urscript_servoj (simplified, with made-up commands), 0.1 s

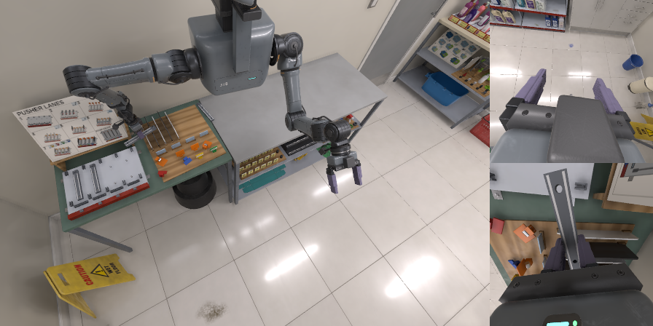R joints -29 98 -94 108 34 -8 -30, -109 -557 992, 0 0 -100, -91 -41 0, 27. L joints 33 2 -9 105 18 -86 -9, 674 219 1347, 78 0 -62, 0 -100 0, 94. Torso joints 657. Base. Camera 846 -276 2075, -46 20 -87, 34 94 4
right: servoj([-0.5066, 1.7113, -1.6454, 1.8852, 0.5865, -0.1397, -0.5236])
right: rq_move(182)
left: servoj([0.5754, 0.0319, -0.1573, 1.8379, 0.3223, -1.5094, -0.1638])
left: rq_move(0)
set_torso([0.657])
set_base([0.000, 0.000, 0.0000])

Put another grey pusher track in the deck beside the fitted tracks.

right: servoj([-0.4982, 1.7341, -1.6109, 1.8377, 0.5403, -0.0861, -0.6341])
right: rq_move(255)
